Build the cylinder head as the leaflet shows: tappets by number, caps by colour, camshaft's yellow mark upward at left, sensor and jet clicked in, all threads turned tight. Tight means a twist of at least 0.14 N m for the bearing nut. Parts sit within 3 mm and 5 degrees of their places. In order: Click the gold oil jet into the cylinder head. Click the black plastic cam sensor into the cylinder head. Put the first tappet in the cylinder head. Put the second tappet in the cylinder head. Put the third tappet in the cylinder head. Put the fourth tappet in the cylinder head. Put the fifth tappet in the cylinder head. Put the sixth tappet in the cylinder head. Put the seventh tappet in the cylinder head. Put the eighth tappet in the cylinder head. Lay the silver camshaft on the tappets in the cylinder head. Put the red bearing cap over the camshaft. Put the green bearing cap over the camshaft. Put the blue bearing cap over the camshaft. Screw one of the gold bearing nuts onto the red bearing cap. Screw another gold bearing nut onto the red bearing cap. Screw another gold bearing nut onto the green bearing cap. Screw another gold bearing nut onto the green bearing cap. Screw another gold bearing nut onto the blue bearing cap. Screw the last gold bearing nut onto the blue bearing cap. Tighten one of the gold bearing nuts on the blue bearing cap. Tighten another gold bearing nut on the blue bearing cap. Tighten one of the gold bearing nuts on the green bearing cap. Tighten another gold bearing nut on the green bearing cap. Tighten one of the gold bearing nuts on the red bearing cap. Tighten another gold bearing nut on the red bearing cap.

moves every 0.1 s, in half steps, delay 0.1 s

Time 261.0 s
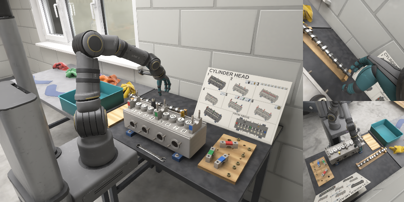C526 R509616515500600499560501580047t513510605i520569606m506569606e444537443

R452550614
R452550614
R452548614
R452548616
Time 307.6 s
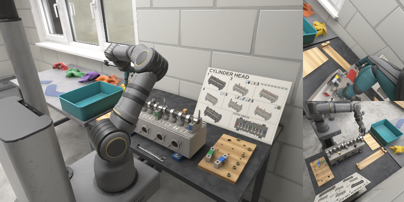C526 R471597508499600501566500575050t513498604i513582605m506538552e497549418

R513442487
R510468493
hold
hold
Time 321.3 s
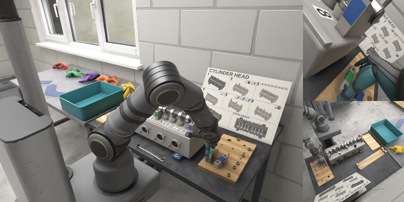C526 R555652435500600500552500585060t513490603i512588604m506536562e505548374

R500514500
hold
hold
hold
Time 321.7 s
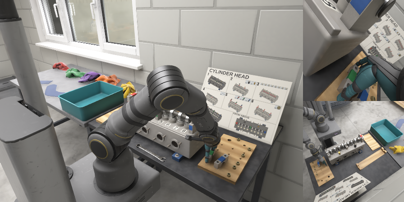C526 R555655435500600500552500586060t513490603i512588604m506536562e507550373

Rt500502501i500497501
Rt500504501i500495501
Rt500504501i501500500
Ri500498501
Rt500511503i500492502m500500499
Rt500517504i500485503m500500497
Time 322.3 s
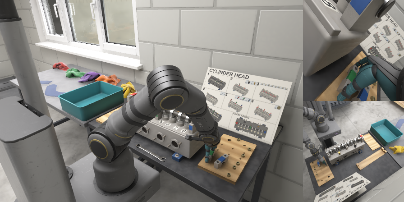C526 R555655435500600500552500586057t513492604i513585605m506536562e507550373

Rt500518503i500483503
Rt501517503i501482503m500500497
Rm500500497
hold
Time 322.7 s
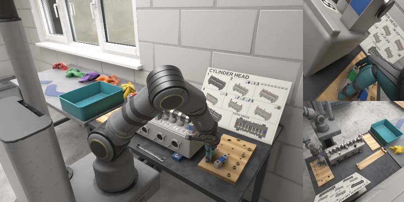C526 R555654435500600500552499586053t513495605i513583606m506537558e507550373

Ri500483502m500500497
R500500500
R500488500
R500470500t500517502m500500498
R500440500
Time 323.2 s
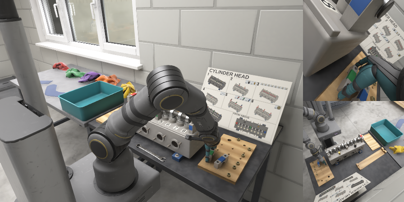C526 R555653435500600500552500586052t513495605i512581606m506537555e506549373

R500412502500502500500
R500390502500504500500m500501499
R500378502500506500500e407440547
R498374502500506502500e403448547
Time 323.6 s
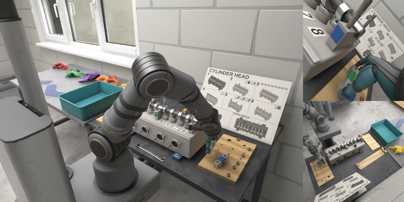C526 R555637435500600500553500585051t513496605i512581606m506537553e492539378

R493374509500506502500e402458551
R481378517500506502500
R470386528500506500500
R451400542500506500500
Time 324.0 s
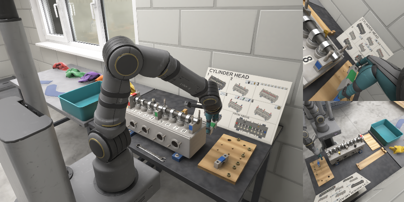C526 R554617436500600500556500583051t513496605i512581606m506538553e479533386

R436414555500506500500e385506593
R423434568500506500500e387518578
R415454576500506500500e396526558
R410476579500508500500e403532545
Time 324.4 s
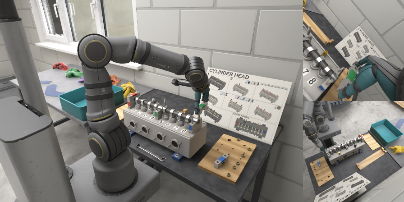C526 R543601446500600500559500581051t513496605i512581606m506538553e458533402

R408490581500508502500
R408498581500506502500
R406500581500506502500
R406500581500506500500e430538509
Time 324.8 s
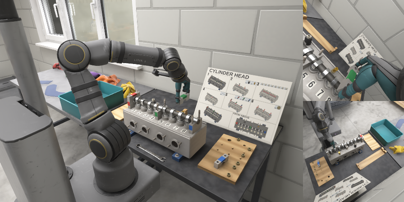C526 R524598462500600500563500577051t513496605i512581606m506538553e437541410

R410502579
R425510568
R444520550500502502500
R470524528
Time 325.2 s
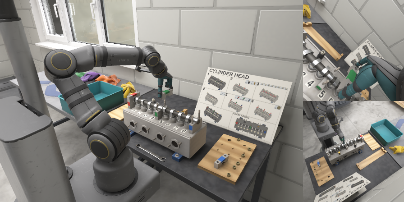C526 R508599476500600500565500576051t513496605i512581606m506538553e427547411

R489522513
R500516502502500500500
R502512500
hold
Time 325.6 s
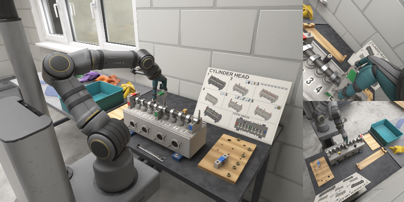C526 R505602478500600500566500575051t513496605i512581606m506538553e427548412

R502504500
hold
hold
hold
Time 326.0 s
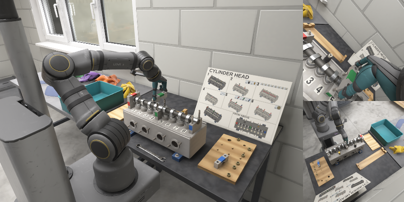C526 R505604478500600500566500575051t513496605i512581606m506538553e427548412

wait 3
R504498498
hold
hold
R502500500
hold
hold
R502500500
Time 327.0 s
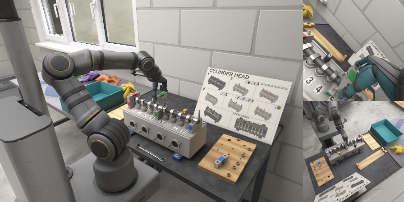C526 R505604478500600500566500575051t513496605i512581606m506538553e427548412

R502504502500500498500
R502506502
R502508502500500498500
R502506500500500498500
R502506500
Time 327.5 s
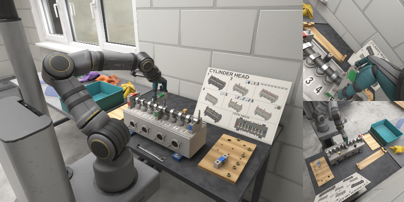C526 R505605479501600500566499575051t513496605i512581606m506538553e427548412

R502506500
R502506500
R504508500
R502510500
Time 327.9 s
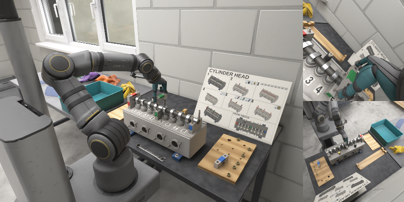C526 R505606479502600500566499575051t513496605i512581606m506538553e426548412

R502512500
R502512498
R502512500
R502512500
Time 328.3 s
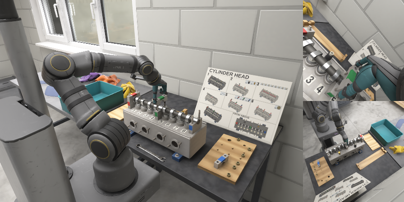C526 R505608479502600500566499575051t513496605i512581606m506538553e427548412

R502514500
R504514498
R504512500
R502512500
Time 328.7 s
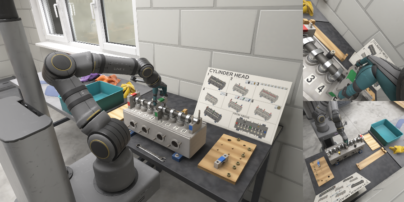C526 R505611479502600500566499575051t513496605i512581606m506538553e427548412

R502512500
R502514500
R502512500
R502512500
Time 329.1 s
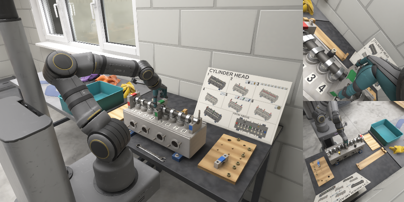C526 R505613479502600500566499575051t513496605i512581606m506538553e428547413

R502510500
R502508500
R502508498
R502506498
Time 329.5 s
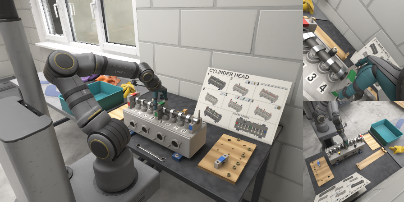C526 R505615479502600500566499575051t513496605i512581606m506538553e429547413

R502504500
hold
R502502500
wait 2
Rt500508501i500493501
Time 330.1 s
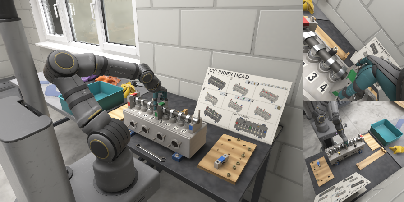C526 R505616479502600501566498575051t513496605i512581606m506538553e429547413

Rt500499500i500499500
Ri500501500
R502500500t500499500i500501500
R502488500t500499500i500501500
R504470498t500499500i500501500
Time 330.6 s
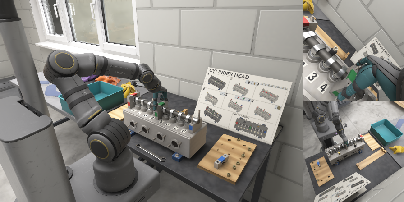C526 R505615479502600500566499575056t513493604i512585605m506538553e429547413

R515442489500502500500t500498499i500502499
R530426474i500503499m500499502
R556436450500504502500m500500505
R579462428500506502500t500499500i500504499m500499506
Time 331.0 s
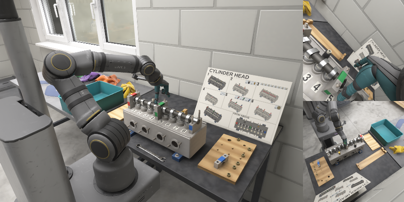C526 R508606476502600500566498575058t513491603i512585605m506537554e428547411

R594484415500508502500i501503499m500499506
R598496411500508500500i501503499m500500505
R598500411498506500500
R596500411498506500500
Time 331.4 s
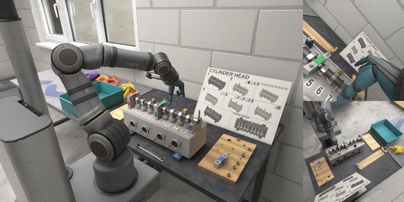C526 R524602461501600501570499572060t513490603i513588604m506536561e436541410

R596500413500506500500
R596502413500508500500
R596512413500508500500
R596524413
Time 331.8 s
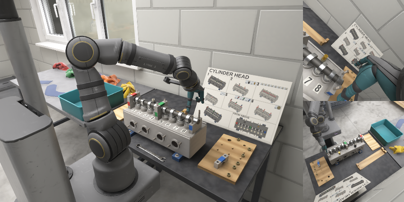C526 R544603443500600500573499568061t512490603i513589604m506537562e454534405

R588544419498506502500
R581562426498506502500
R568582439500506500500e615508377
R555598454e610524390
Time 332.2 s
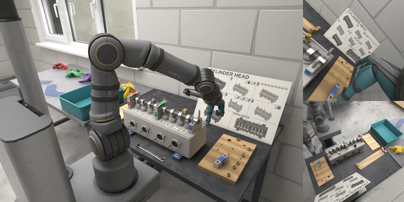C526 R559613429499600500575501566061t512490603i513589604m506537562e474532387

R534618471
R519624487
R508614495
R502594500
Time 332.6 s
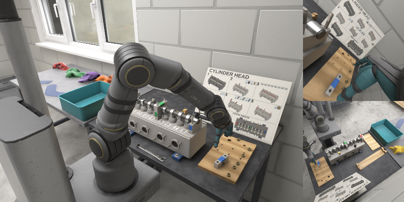C526 R564634425499600501576500565061t513490603i513589604m506537562e492539376

R500566500
R498544500
R500524500
R500512500
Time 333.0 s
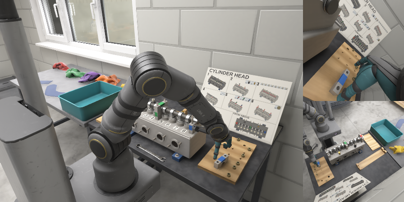C526 R564644424500600500576500565061t513490603i513589604m506537562e498542375

R500504502
hold
hold
hold
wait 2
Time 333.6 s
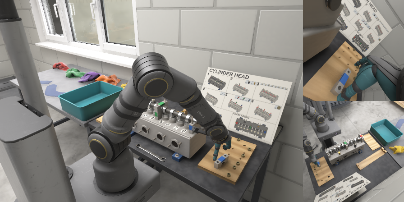C526 R564645425500600500576500565061t513490603i513589604m506537562e499543375

R500500500
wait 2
R500516500
R502530500
R502542500
R502542502
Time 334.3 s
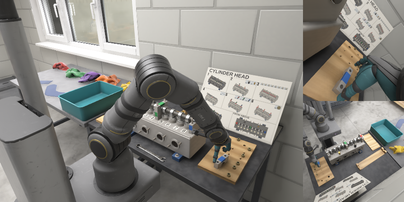C526 R564648424500600500576500565061t513490603i513589604m506537562e500544375

R500536502
R500526502
R500514500
hold
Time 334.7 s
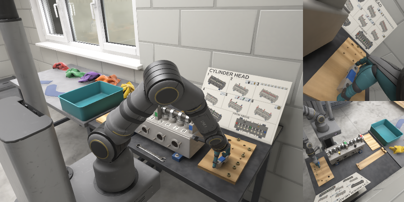C526 R564655425500600500576500565061t513490603i513589604m506537562e505548374

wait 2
Rt500504501i499490501
R500500500500498500500
Rt500505501i500492501
R500500500500500500500
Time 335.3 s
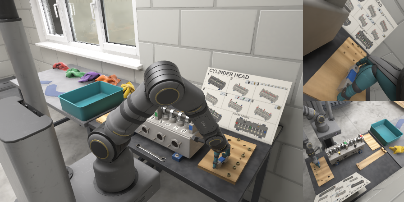C526 R564655424500600500575500566054t513492604i512581605m506537562e506548374

Rt500509502i501492502m500500499
Rt500515503i500485502m500500497
Rt501519503i501481501
Rm500500497
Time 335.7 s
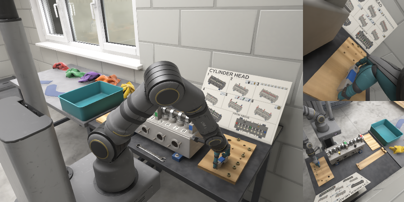C526 R564655424500600500576500566052t513494605i513580605m506537561e505548374

Rm500500497
Rt500518502
Rm500500497
R502498502
R502486502
